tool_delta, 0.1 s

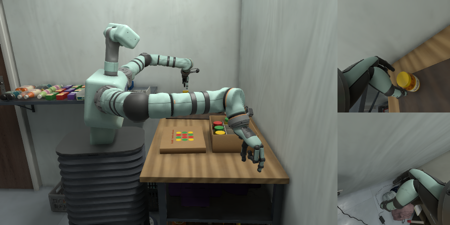R 233 404 716, 0 100 0, 40 1 -92, 38, tips 12 5 104, 13 73 105, 5 37 62. L 105 425 1907, 0 100 -1, 20 -1 -98, 37, tips 13 -5 105, 13 -73 105, 5 -36 62. Base. Camera 546, -1 31 95, 100 4 0

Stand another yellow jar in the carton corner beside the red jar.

R500500500500500500501t500500500i500499500m500500500 L501491516501501500501t500500500i500500500m500500499 B500500500
